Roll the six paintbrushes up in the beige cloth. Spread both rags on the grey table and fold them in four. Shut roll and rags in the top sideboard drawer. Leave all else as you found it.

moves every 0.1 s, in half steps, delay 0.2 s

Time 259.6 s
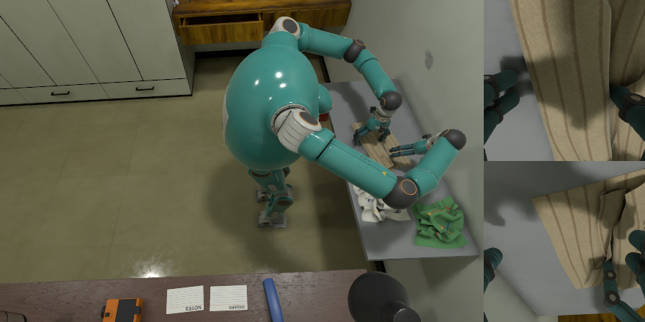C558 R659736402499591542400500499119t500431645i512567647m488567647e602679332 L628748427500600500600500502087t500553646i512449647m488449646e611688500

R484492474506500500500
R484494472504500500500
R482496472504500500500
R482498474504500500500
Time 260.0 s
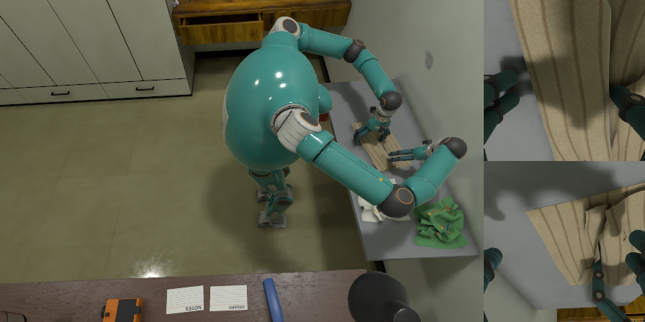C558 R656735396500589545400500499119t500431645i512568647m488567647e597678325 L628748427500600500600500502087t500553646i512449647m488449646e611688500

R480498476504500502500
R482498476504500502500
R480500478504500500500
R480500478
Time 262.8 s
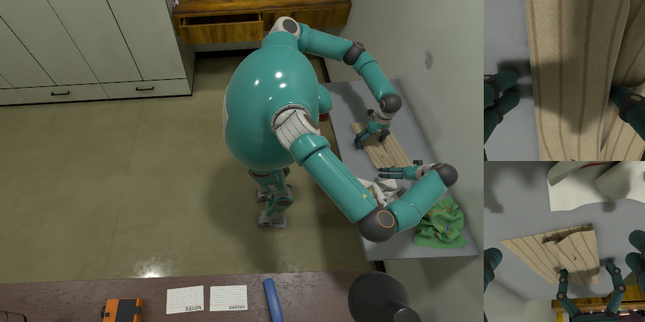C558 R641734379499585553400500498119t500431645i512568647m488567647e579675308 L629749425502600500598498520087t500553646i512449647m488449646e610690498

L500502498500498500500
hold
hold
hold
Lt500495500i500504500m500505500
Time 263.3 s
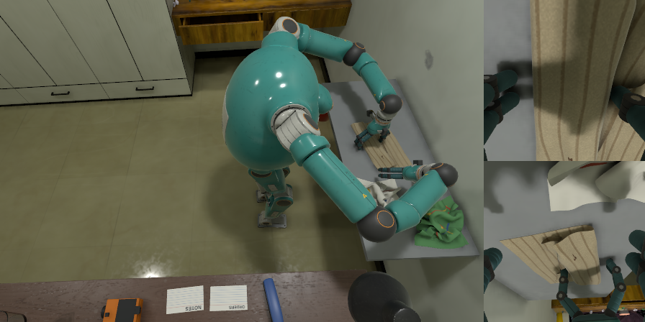C558 R641734379499585553400500498119t500431645i512568647m488567647e579675308 L629749424502600500597498524087t500553646i512449647m488449646e610690497

L502500502t500487500i500512500m500512500
L504500502t500488500i500512500m500512500
Lt500491500i500512500m500512500
L502500500t500495500i500512500m500512500
L504500500t500495500i500512500m500512500
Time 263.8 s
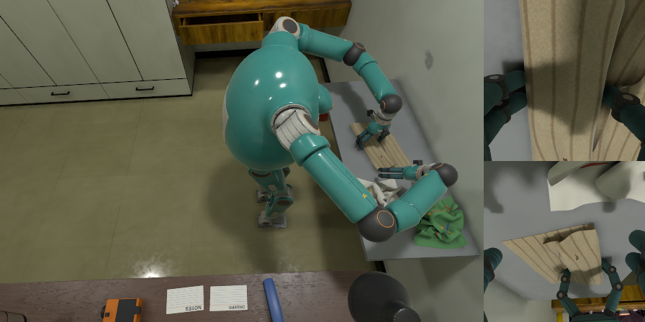C558 R641734379499585553400500498119t500431645i512568647m488567647e579675308 L629749425502600500597498524067t500543646i512459647m488459646e610690498

Lt500490500i500512500m500512500
L504500500t500488500i500505500m500505500
Lt500488500i500506500m500505500
L502500500t500498499i500503499
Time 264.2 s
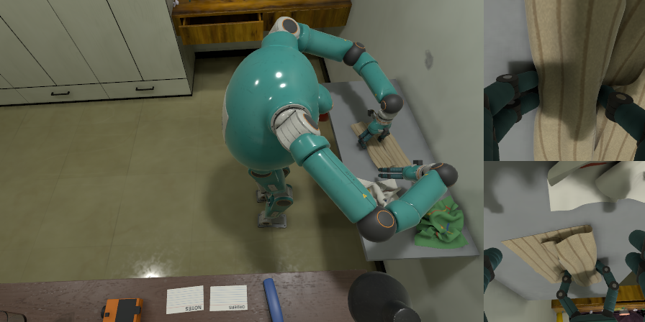C558 R641734379499585553400500498119t500431645i512568647m488567647e579675308 L630749425502600500597498524048t500536646i512471647m488471647e610690497

L504500502t500496499i500507499m500507499
Lt500496499i500508499m500507499
L504500500i500506499
L504500500t500496499i500505499m500505499
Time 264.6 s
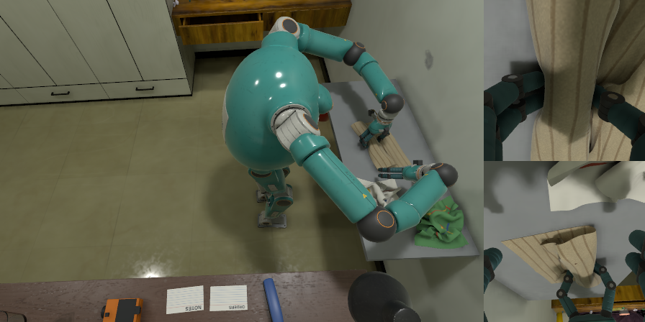C558 R641734379499585553400500498119t500431645i512568647m488567647e579675308 L631749425502600500597498524037t500529645i512475646m488476646e610690497

Lt500496499i500504499
L504500502m500504499
Li500504500
L504500500t500497500
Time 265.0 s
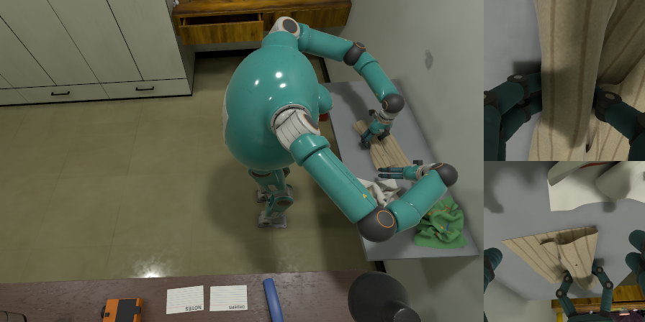C558 R641734379499585553400500498119t500431645i512568647m488567647e579675308 L631749425502600500597498524030t500526645i512479646m488479646e610689497

L504500500
hold
L502500500m500503500
Lt500499500i500502499m500502500
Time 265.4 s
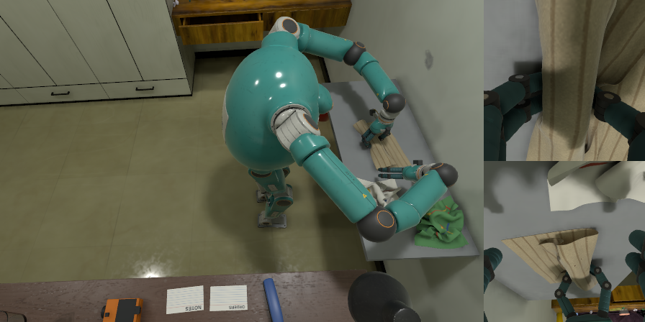C558 R641734379499585553400500498119t500431645i512568647m488567647e579675308 L632749425502600500597498524029t500526645i512480647m488480646e610689497

hold
Li500502500
Lt500499500m500501500
Lt500501500i500501500
hold
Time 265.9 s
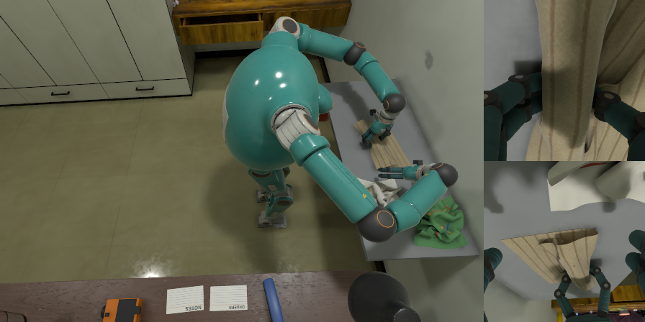C558 R641734379499585553400500498119t500431645i512568647m488567647e579675308 L632749425502600500597498524029t500526645i512480647m488480646e610689497

hold
Lt500499500
Lt500499500
hold
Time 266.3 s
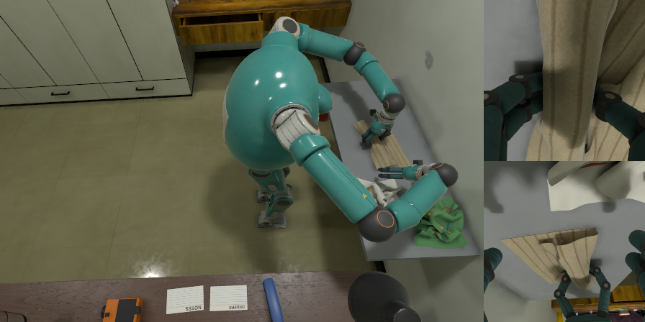C558 R641734379499585553400500498119t500431645i512568647m488567647e579675308 L632749425502600500597498524030t500527645i512480647m488480646e610689497

hold
hold
L498500500t500501500i500499500m500499500
L496500500t500504500i500494500m500493500
L496500500t500508500i500487500m500487500
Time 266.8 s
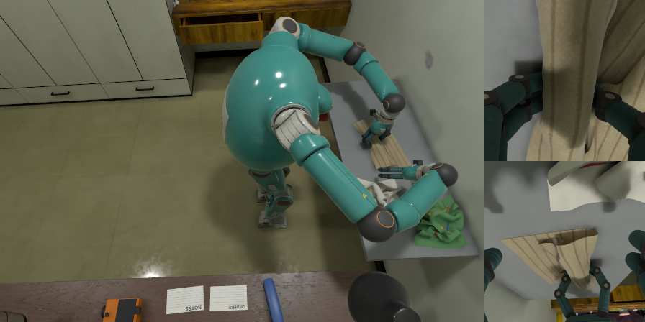C558 R641734379499585553400500498119t500431645i512568647m488567647e579675308 L632749425502600500597498524030t500527645i512480647m488480646e610689497

L496500500500500502500t500509500i500486500m500486500
L496500498t500506500
L494500498
L494500498500502502500
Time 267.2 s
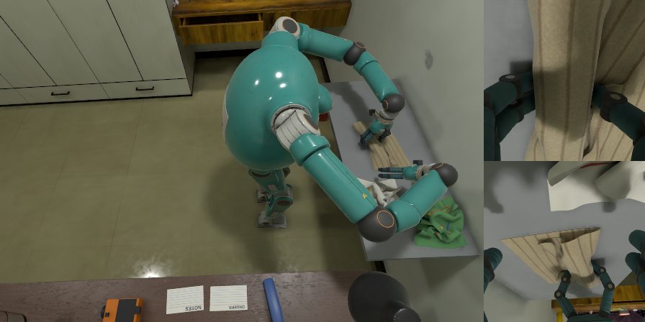C558 R641734379499585553400500498119t500431645i512568647m488567647e579675308 L631749425502600500597498524047t500534645i512469647m488469647e610689497

L496502500
L496500500
L496500500
hold
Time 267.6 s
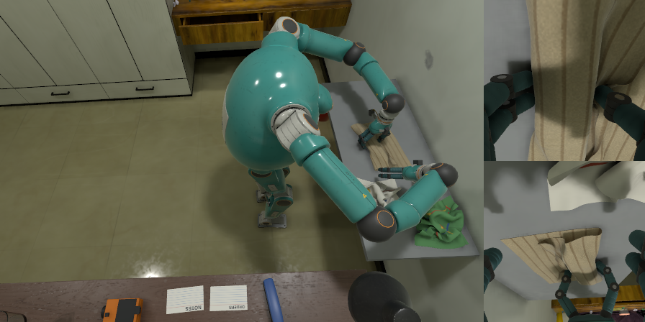C558 R641734379499585553400500498119t500431645i512568647m488567647e579675308 L630749425501600500597499523055t500537645i512465647m488465647e610690497

hold
hold
hold
hold
